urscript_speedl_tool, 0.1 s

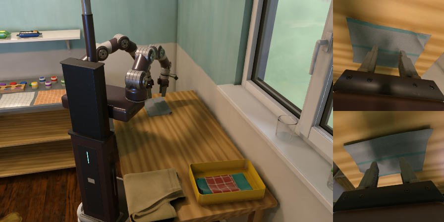R -20 965 1998, -12 99 -2, 27 1 -96, 50. L -119 967 1972, 11 99 3, -28 0 96, 50. Base. Camera 1074, 1 49 87, 100 -1 0

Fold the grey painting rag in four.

speedl(in_tool([0.005, 0.002, 0.014, 0.00, 0.00, 0.00]), a=5) # right
rq_move(118) # right
speedl(in_tool([-0.001, -0.003, 0.015, 0.00, 0.00, 0.00]), a=5) # left
rq_move(120) # left
set_base([0.000, 0.000, 0.00])
